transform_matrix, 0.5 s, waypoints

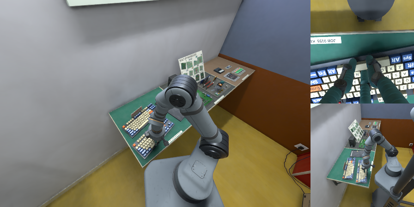R 320 108 43, 3 -1 -100, -95 31 -3, 25. Base. Camera 18 158 791, 66 -9 -74, -13 -99 0
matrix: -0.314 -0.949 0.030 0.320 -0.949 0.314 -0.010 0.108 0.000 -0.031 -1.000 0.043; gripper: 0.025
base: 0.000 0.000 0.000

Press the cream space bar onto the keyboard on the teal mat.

matrix: -0.314 -0.949 0.030 0.320 -0.949 0.314 -0.010 0.108 0.000 -0.031 -1.000 0.042; gripper: 0.040
